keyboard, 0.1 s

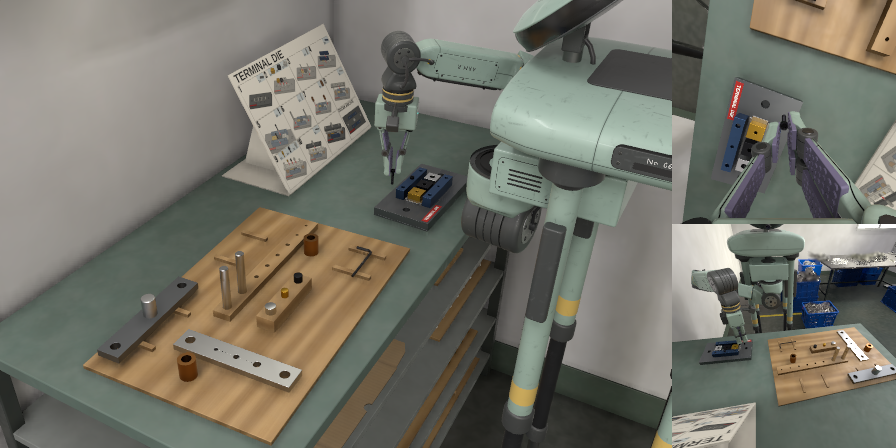R 128 732 1372, 0 100 0, -98 0 19, 9. Base. Camera 1707, 0 54 84, 100 -1 0

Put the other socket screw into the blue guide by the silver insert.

> d17 r3 w8 q10 x9
